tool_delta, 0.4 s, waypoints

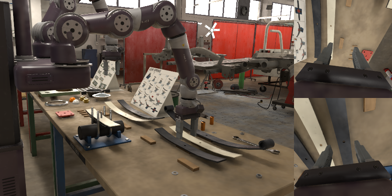R 170 358 1005, 0 100 1, -85 0 -52, 64. L -195 160 1446, 0 100 -1, -86 0 -52, 58. Base. Camera 425, 0 20 98, 100 -2 0

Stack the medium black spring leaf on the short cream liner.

R498502521500501500495 L500500500 B500500500
